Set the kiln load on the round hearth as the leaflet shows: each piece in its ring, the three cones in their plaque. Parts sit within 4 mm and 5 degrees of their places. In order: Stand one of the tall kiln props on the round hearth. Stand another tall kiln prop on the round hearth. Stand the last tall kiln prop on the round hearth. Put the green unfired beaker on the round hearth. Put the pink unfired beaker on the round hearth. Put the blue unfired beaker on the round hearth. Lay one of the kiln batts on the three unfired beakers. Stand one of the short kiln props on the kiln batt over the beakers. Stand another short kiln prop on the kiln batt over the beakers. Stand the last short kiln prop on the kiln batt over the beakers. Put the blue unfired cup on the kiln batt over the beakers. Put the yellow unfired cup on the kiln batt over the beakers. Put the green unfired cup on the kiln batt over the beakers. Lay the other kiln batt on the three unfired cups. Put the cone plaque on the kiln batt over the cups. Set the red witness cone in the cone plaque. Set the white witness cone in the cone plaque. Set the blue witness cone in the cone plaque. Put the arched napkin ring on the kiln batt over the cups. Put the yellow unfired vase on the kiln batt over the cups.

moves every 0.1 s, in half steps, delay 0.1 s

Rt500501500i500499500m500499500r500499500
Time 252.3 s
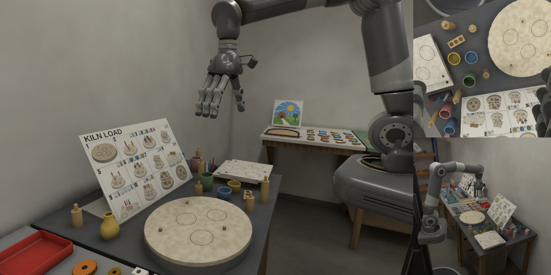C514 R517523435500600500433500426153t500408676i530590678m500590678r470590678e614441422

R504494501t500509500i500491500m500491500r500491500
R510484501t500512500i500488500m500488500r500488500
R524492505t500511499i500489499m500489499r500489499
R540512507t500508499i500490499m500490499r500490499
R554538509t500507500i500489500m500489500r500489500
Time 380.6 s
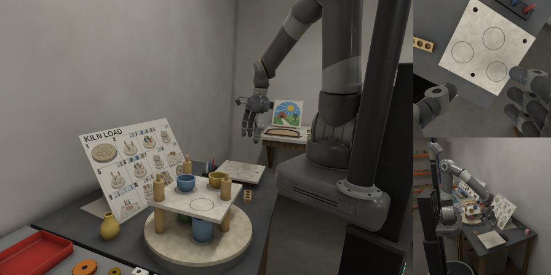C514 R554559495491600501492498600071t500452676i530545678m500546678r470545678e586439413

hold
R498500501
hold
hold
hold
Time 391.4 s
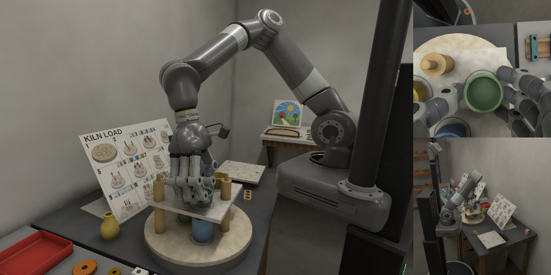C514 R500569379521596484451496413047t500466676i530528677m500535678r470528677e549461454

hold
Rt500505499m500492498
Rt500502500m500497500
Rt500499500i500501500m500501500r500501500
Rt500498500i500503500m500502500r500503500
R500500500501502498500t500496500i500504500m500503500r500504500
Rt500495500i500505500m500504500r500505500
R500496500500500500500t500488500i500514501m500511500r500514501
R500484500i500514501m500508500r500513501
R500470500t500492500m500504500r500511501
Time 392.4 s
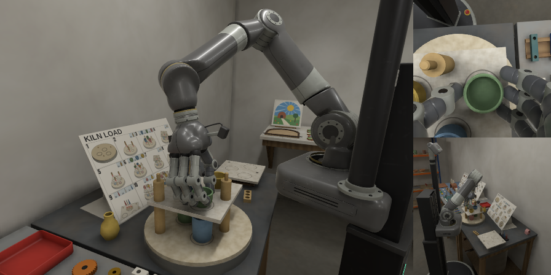C514 R500568379522596484450497413059t500460676i530534677m500541678r470535677e549461453

R500452500r500505500
R500438500e525484499
R502438501
R502448501
R500462500
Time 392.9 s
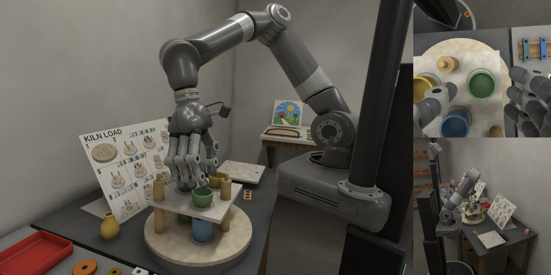C514 R500555379521596484450496413070t500452676i530545678m500546678r470545678e555456453

R500474500
R500488500
hold
R500500500
hold
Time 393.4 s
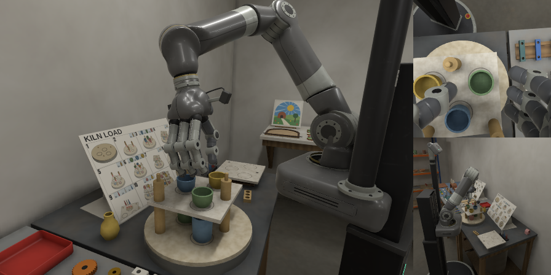C514 R500549379522596484450496413070t500452676i530545678m500546678r470545678e557455452

hold
B496500501
B488500502
B479500505
B470500507
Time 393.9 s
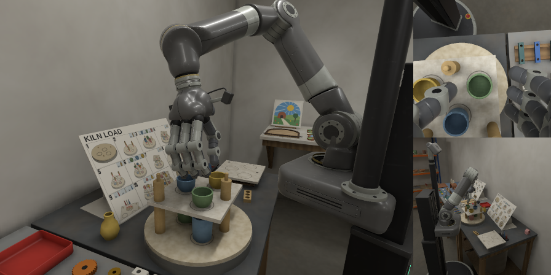C514 R502549376522596483451496413070t500452676i530545678m500546678r470545678e559455450

B463500509
B456500510
B449499512
B443499513
B439499513
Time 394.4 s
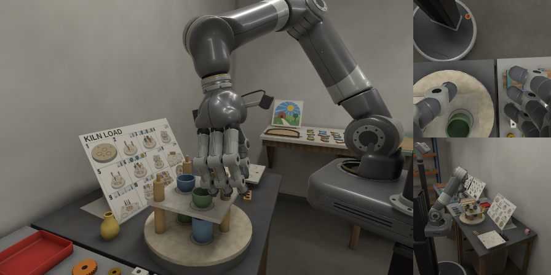C514 R520549354523596484454496411070t500452676i530545678m500546678r470545678e572455432

B436499513
B433499514
B431499515
B432499515
B432499514
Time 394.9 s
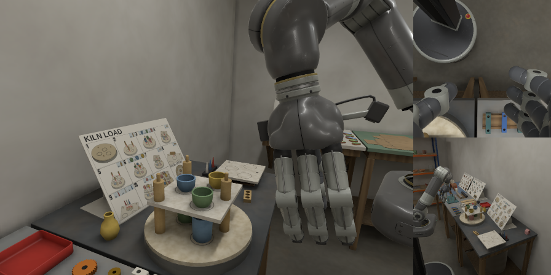C514 R548549323523596486459497409070t500452676i530545678m500546678r470545678e596455404

B434499514
B437499514
B441499513
B446499511
B452499510
